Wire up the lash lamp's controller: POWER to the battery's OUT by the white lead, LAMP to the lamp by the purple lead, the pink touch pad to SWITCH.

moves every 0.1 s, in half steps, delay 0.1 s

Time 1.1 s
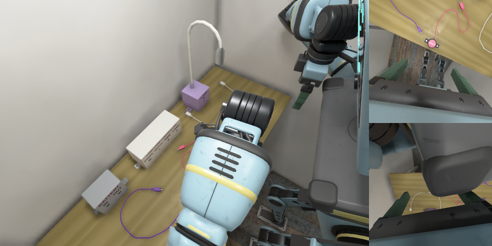C554 R578614355500600500456500410110e591590425 L522623302500600500543500590110e494580231

hold
L504500505
L512500514
L529500538
L551500567
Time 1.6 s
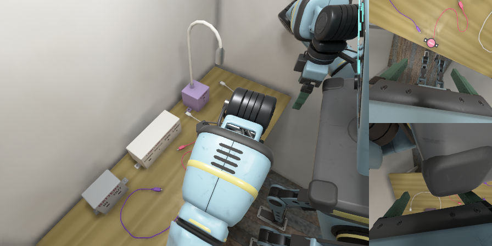C554 R578614354500600500456500410110e591590425 L524623304500600500543500590110e494580233

L565500586
L569500591
L557500570e527478585
L534500540
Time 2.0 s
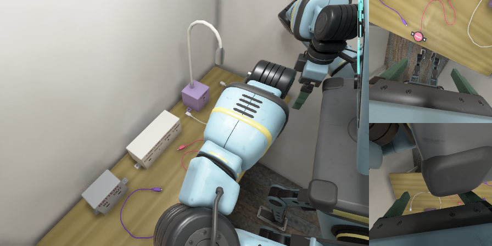C554 R578614355500600500456500410110e591590425 L538623322500600499543501590110e497575254

L514500517
L502500506
hold
L500500500
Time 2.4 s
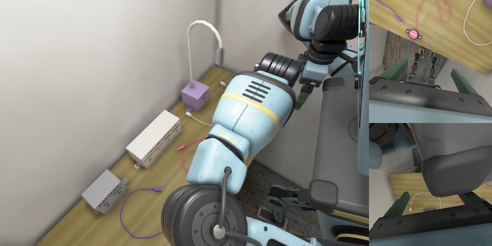C554 R578614354500600500456500410110e591590425 L541623325500600500543500590110e500573260

hold
B500501500
B500504500
B500509500
B500514500
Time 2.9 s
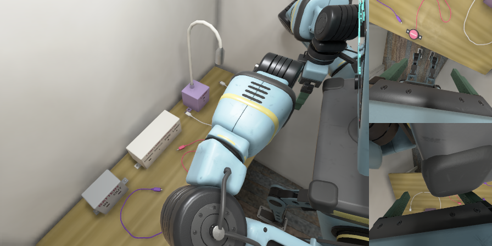C554 R578614354500600500456500410110e590590424 L541623325500600500543500590110e500573260

B499518500
B499522500
B499525500
B499528500
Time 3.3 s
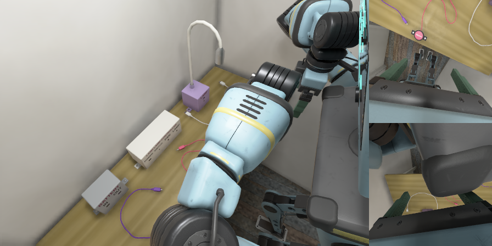C554 R575614346500600500456500410110e587590417 L537623317500600500543500590110e497573253

B499531500
B499534500
B499535500
B499536500
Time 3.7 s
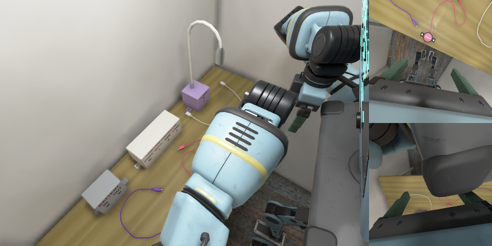C554 R570614335500600500456500410110e582590405 L532623306500600500543500590110e491573241

B499537500
B499538500
B499537500
B499537500
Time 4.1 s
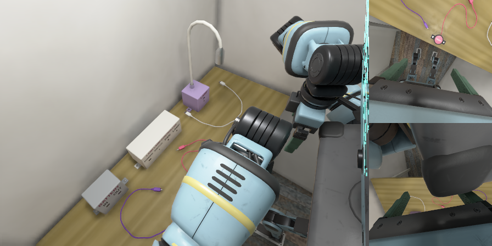C554 R562614318500600500456500410110e575590390 L525623289500600500543500590110e485573226

B499535500
B499533500
B499531500
B499529500
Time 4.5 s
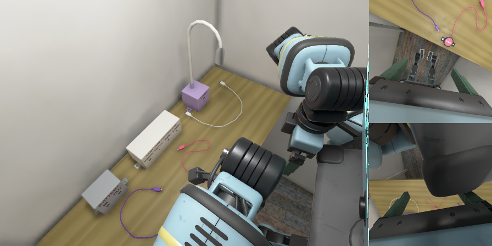C554 R556614304500600500456500410110e569590376 L519623275500600500543500590110e478573212

B499525500
B499521501
B499517500
B500513500
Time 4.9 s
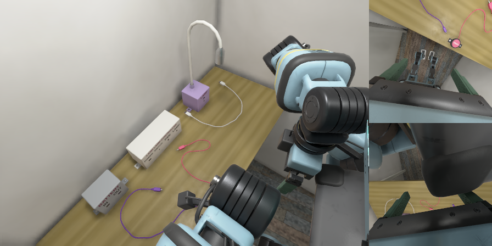C554 R552614295500600500457500410110e564590366 L515623266500600500543500590110e474573201

B500510500
hold
hold
hold
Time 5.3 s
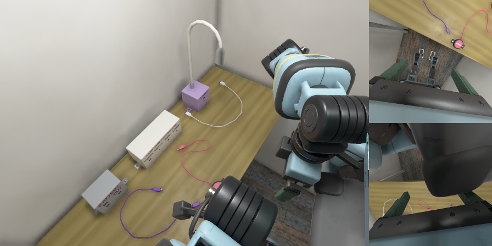C554 R550614291500600501457500410110e562590362 L513623262500600500543500590110e472573197

R498504510499506498460e511504507
R489512518499518496460e530506517
R474526540495542491460e570506530
R461540565490564488460e592522537
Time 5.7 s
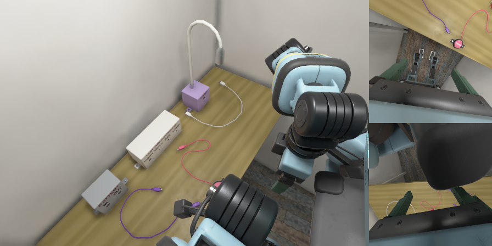C554 R548616295502600499448501415087e565591363 L513623262500600500543500590110e472573197

R452550585485580489460e591550536
R445558593484588487470e586558530
R441558597481592490500
R441558597479594494500
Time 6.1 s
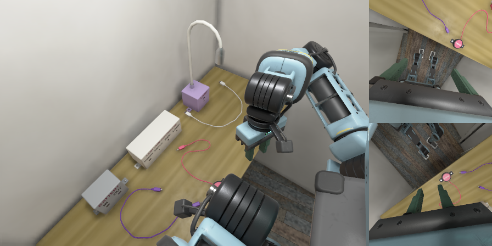C554 R537628313507599484408500460036e585599371 L513623262500600500543500590110e472573197

R442558599479594497500
R442560599480594501500
R441560597481594506500
R441558597482594510500
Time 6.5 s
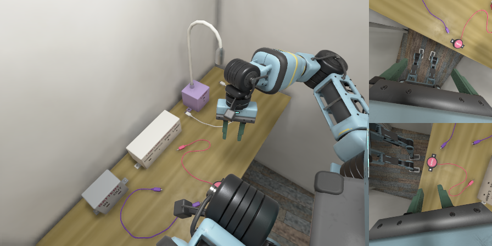C554 R525640334491594468404501528036e600609373 L513623262500600500543500590110e472573197

R441558597482594513500
R441558597485594516500
R439560599488594520500
R440558596491594521500
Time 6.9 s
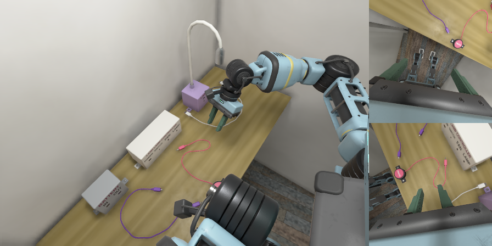C554 R512653356461588473445501583036e610613372 L513623262500600500543500590110e472573197

R444554592494590521500
R447550586498584520500
R448548581501580520500
R448548578504576520500
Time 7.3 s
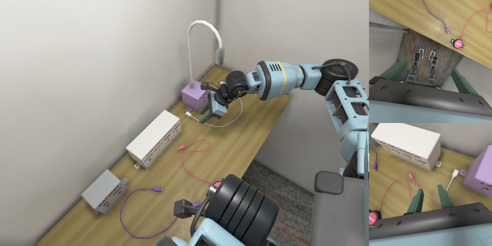C554 R502664373442581499499500600036e612616371 L513623262500600500543500590110e472573197

R451544575506572519500e453546500
R454542570509570516500
R463538558509560514500
R474528535506536510500
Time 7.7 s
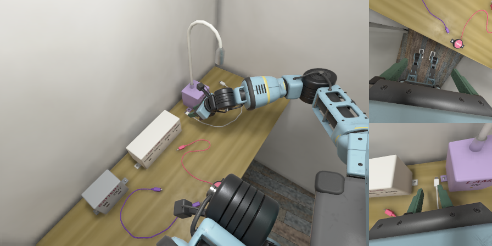C554 R492675391442572538555500583036e602625372 L513623262500600500543500590110e472573197

R489522515502516506500
R495514504501506502500
R497510500
hold
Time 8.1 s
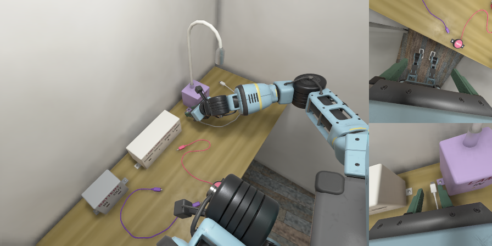C554 R489679395445569547565500576036e597629371 L513623262500600500543500590110e472573197

hold
hold
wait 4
R495508510500500500491
R490516516
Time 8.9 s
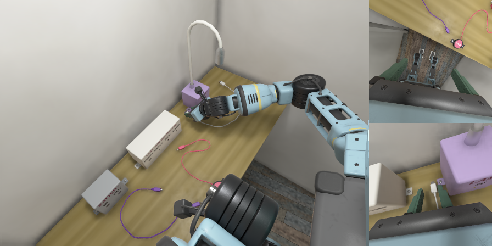C554 R489679394445569547565500576036e596630371 L513623262500600500543500590110e472573197

R490520516
R493520511
R498522507
R500522503
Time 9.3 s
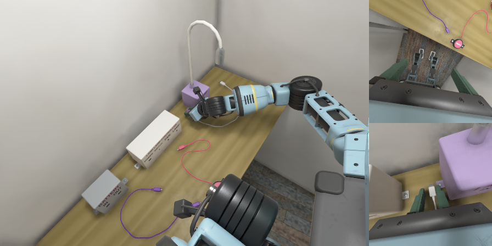C554 R487683398445570547565500576027e594632370 L513623262500600500543500590110e472573197

R500518500
R499510498
R500504500
hold
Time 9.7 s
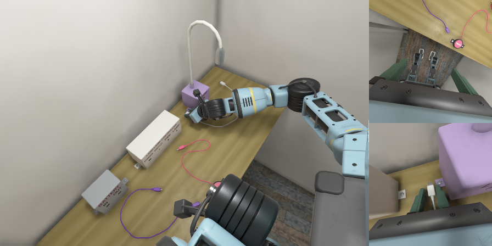C554 R487687398445570547565500576027e594633370 L513623262500600500543500590110e472573197

hold
R500500500500500500473
hold
hold
hold
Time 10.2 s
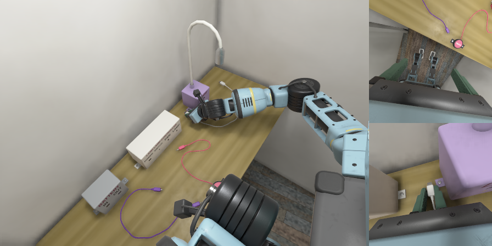C554 R487687398445569547565500576018e594633370 L513623262500600500543500590110e472573197

hold
hold
R500488500
R502476499
R515476490
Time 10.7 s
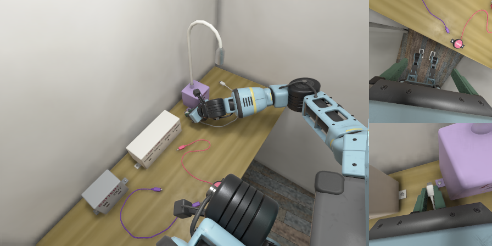C554 R487685398445569547565500576017e594633370 L513623262500600500543500590110e472573197

R532482476
R559482455
R580478437
R589478425
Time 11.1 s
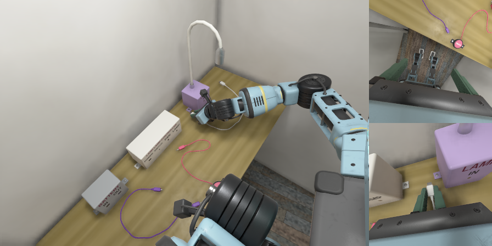C554 R497681391445569547565500576017e601630371 L513623262500600500543500590110e472573197

R581480416
R551484402e526480499
R518490391
R491494382500498500500
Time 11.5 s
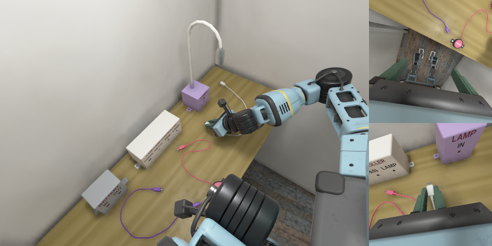C554 R511677371445569547565500576017e614624370 L513623262500600500543500590110e472573197

R478496375
R469496377
R460498382499498498500e386558483
R444498390e373554471
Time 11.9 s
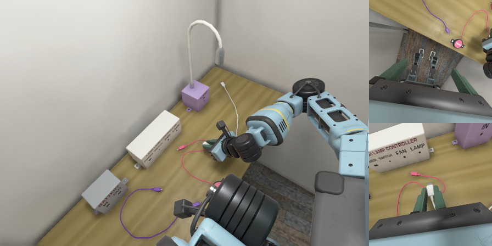C554 R506676344444569546564500577017e598634370 L513623262500600500543500590110e472573197

R428498396500498500500e366552456
R420502400e365536446
R418502399498498501500e363498446
R416500398e363462443
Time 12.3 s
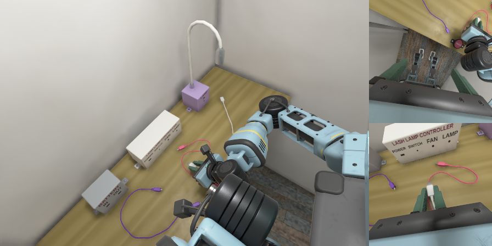C554 R490676322444569545563500578017e570644361 L513623262500600500543500590110e472573197

R420500400499498498500e369442435
R418498399499496498500e377430426
R417502405e392426419
R411502423e415442418
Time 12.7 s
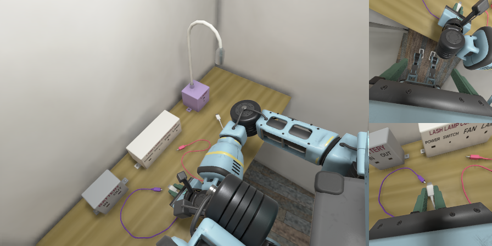C554 R472676300443569544562500579017e541633347 L513623262500600500543500590110e472573197

R403502444e438472424
R390504472
R384506499
R397506511
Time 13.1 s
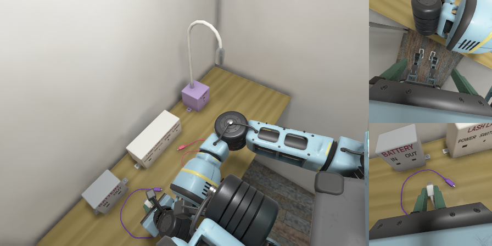C554 R449676290444570545562500578017e526625330 L513623262500600500543500590110e472573197

R417506513
R445504515
R469502516
R485502513500498500500
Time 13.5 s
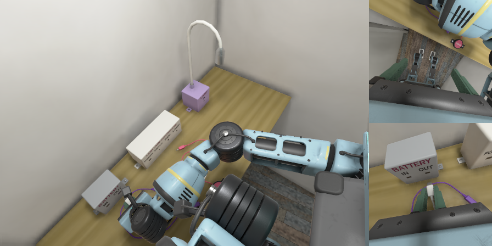C554 R434677292443570544562500579017e521626321 L513623262500600500543500590110e472573197

R492502506
R495502504
hold
hold
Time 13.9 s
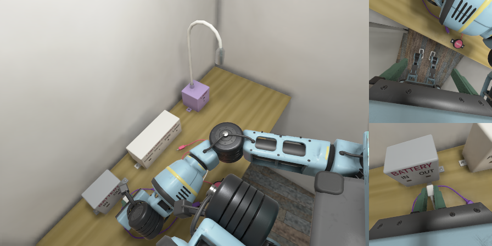C554 R432677294443570544561500579017e521626320 L513623262500600500543500590110e472573197

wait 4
R495498504
R492496506500502500500
R491494508
R489496509500502500500
